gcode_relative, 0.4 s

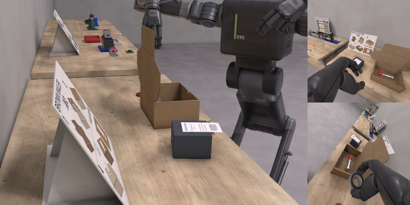R 413 -260 240, -1 0 -100, 80 60 -1, 50, tips 15 13 124, 24 78 125, 7 79 125, -10 42 56, -22 42 51. L 457 189 341, 0 -62 -78, -100 0 0, 22, tips 15 -28 124, 24 -65 125, 6 -65 125, -10 -40 66, -22 -39 60. Base. Camera 1706 615 495, -79 -54 -31, -57 82 1

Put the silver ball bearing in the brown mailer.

T1 G91 G1 X44.9 Y82.8 Z0.9 A-0.1 B-0.2 C-0.7 S35.4
T2 G91 G1 X0.6 Y0.6 Z-0.3 A0.0 B0.0 C0.0 S22.1
